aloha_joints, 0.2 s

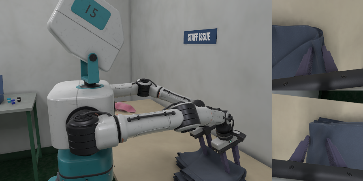R joints 93 -6 -123 37 109 -57 -57, 677 -15 881, 31 5 -95, -94 -15 -31, 48. L joints 91 20 -107 65 82 -65 -32, 650 150 880, 31 5 -95, 94 14 31, 26. Torso joints 374. Base. Camera 70 -826 1441, 20 96 -21, 98 -21 -2
[1.594, 0.341, -1.872, 1.137, 1.439, -1.136, -0.550, 0.21, 1.627, -0.105, -2.152, 0.649, 1.910, -1.002, -0.992, 0.38, 0.374, 0.000, 0.000, 0.000]

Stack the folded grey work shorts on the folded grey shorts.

[1.603, 0.333, -1.894, 1.123, 1.437, -1.107, -0.546, 0.43, 1.617, -0.116, -2.151, 0.618, 1.900, -0.987, -1.001, 0.52, 0.373, 0.000, 0.000, 0.001]
